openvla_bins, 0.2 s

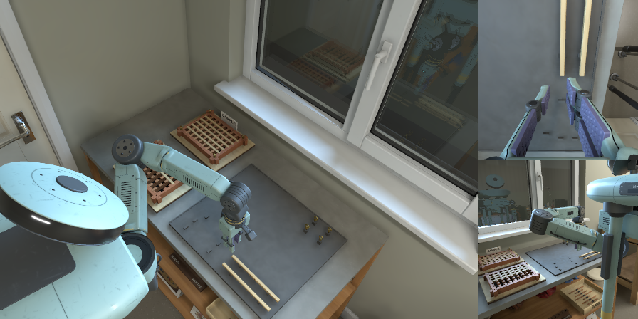R -20 270 1302, -4 66 75, -72 50 -48, 26. Base. Camera 1250, 4 -66 -75

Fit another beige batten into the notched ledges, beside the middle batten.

152 150 110 128 128 128 55 128 128 128
